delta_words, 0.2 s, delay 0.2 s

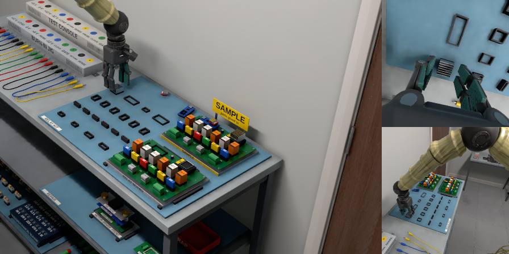R -205 1097 1897, 0 100 -1, -72 0 -69, 54. Base. Camera 1147, 3 56 83, 100 -6 0

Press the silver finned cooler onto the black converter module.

R down 14 near 1 tipaway 0 B500500500
